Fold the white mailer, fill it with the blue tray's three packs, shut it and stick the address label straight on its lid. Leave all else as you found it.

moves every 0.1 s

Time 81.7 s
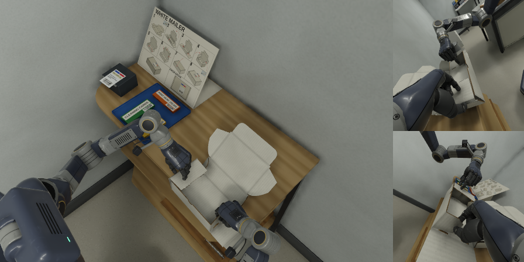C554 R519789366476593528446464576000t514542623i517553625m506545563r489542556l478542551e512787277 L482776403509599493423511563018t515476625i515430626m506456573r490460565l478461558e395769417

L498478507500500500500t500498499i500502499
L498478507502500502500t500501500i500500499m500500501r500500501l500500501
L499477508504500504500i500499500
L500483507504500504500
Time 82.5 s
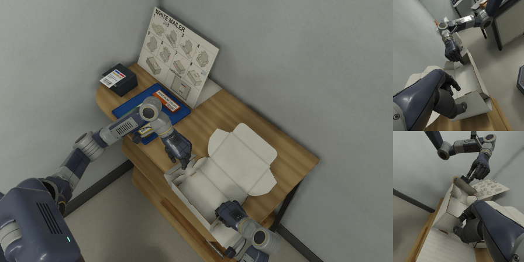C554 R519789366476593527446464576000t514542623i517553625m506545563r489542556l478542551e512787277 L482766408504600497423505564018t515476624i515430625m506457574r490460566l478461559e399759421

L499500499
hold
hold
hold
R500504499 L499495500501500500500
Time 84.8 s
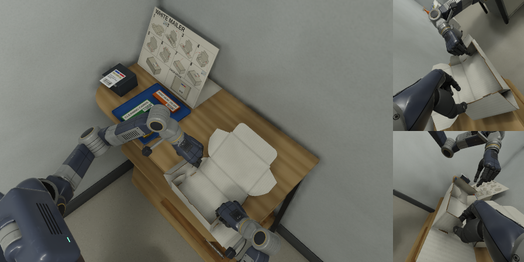C554 R519789366477593528446464576000t515542623i517554625m506545563r490543556l478542551e512787277 L494763408512594530422490562016t515475624i515431625m506457574r490460566l478461559e406751421

L506513495512497488500t500496500i500503500m499500500l501500500e487515500
L506512495511497488500t500492498i500507498m500500499
L506512495510498489500t501483495i502517495m500500497r500500497l500500498
L505513497509498491500t500498500i500502500m500500501r500501500l500501500
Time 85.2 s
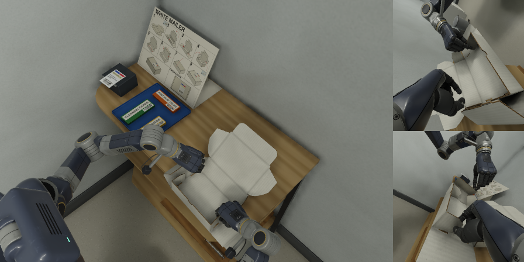C554 R519789366477593528446464576000t515542623i517554625m506545563r490543556l478542551e512787277 L497768407526585546418494557000t516461621i517445622m506457572r490460564l479461558e401758421

L503515502506499494500t501492498i501507498m500500499r500500499l500500499
L501516506t499511503i498489503m500500502r500500502l500500502
L499513510l500500501
L497508513
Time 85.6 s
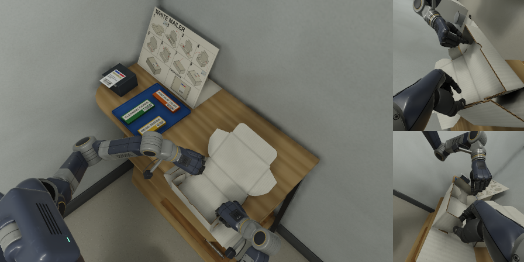C554 R519789366477593528446464576000t515542623i517554625m506545563r490543556l478542551e512787277 L497774411528582549418495557008t515469624i515436625m506457574r490460566l479461559e398764419

L496506513
Rt508528486 L497506512
L501508511
L505510509
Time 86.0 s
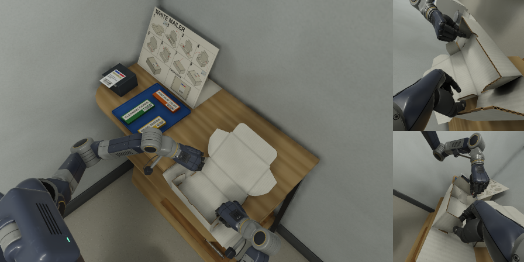C554 R519789366477593528446464576000t515542623i517554625m506545563r490543556l478542551e512787277 L497778416528582549418495557011t515471624i515435625m506457574r490460566l478461560e395766419

L507511507
L507510507
L504506504
hold
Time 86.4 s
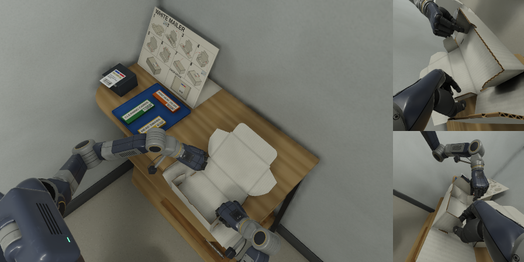C554 R519789366477593528446464576000t515542623i517554625m506545563r490543556l478542551e512787277 L500781418528582549418495557011t515471624i515435625m506457574r490460566l478461560e396768418

hold
hold
Lt500495500i500503500
hold
Li500503500
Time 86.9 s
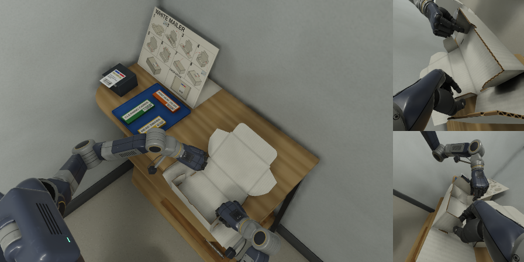C554 R519789366477593528446464576000t515542623i517554625m506545563r490543556l478542551e512787277 L500781418528582549418495557005t515467624i515437625m506457574r490460566l478461560e396768418

Lt500496500i500504500
hold
Lt500497500i501504500
Lt500496500i501504500
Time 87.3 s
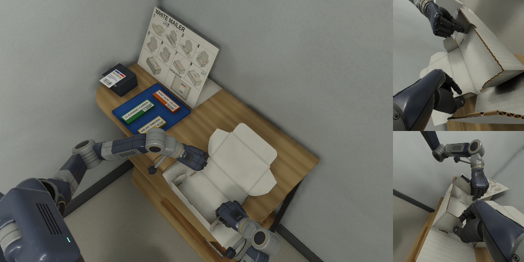C554 R519789366477593528446464576000t515542623i517554625m506545563r490543556l478542551e512787277 L500781418528582549418495557000t515464624i516441625m506457574r490460566l478461560e396768418

Lt500496500
L500500500t500496500i500504500
Lt500496500i500504500
Lt500496500i500504500
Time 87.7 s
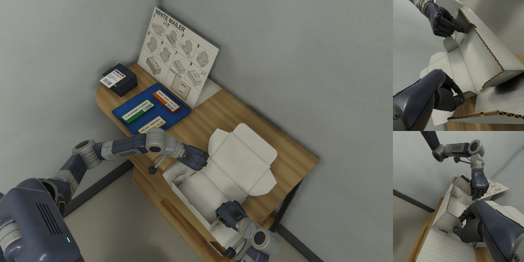C554 R519789366477593528446464576000t515542623i517554625m506545563r490543556l478542551e512787277 L500781418529582549418495557000t515461625i516445626m506457574r490460566l478461560e396768418

Lt501489496i502510496m500500499r500500499l500500499
Lt503477489i504521489m500500497r500500497l501500497
Lt504468483i506530482
Lt504470484m500500497r500500497l501499497
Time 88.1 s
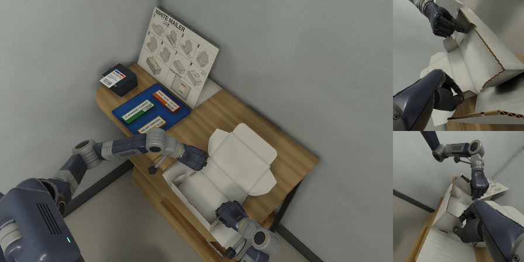C554 R519789366477593528446464576000t515542623i517554625m506545563r490543556l478542551e512787277 L500781418529582549418495557000t515458624i517447625m506457570r490460562l479460556e396768418

Lt504470484m500500497r500500497l501499497
Lm500500497
Lm500500497r500500497l500500498
L500499499
L501499498m500500497r500499497l500500498
L502500497500499500500e502497501
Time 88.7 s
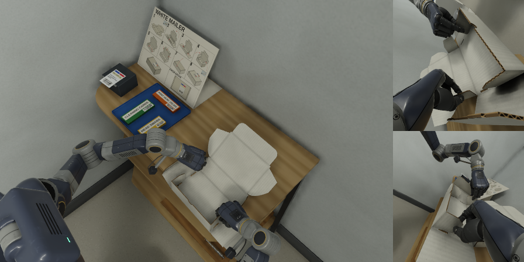C554 R519789366477593528446464576000t515542623i517554625m506545563r490543556l478542551e512787277 L500781418529582549418495557000t515458624i517447625m506456567r490460559l479460553e396768418

Rt508527486i507470482 L502500497m500500497l500499498
L499500496503500497500m500499498r499499498
L495502495507500492500
L492504493510500489500
